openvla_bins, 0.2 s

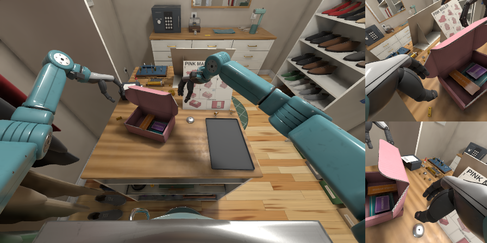R 4 -121 591, -30 75 59, -44 -66 61, 44, tips 15 17 125, 21 76 125, 4 77 126. L -319 -123 598, 29 75 60, -45 66 -60, 45, tips 15 -17 124, 21 -76 125, 4 -77 125. Base. Head 0 50. Camera 553, 0 -64 -77

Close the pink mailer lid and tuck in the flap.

128 128 128 128 128 128 118 128 128 128 128 128 128 128 128 128 128 128 128 128 128 128 118 128 128 128 128 128 128 128 128 128 128 128 128 128 128
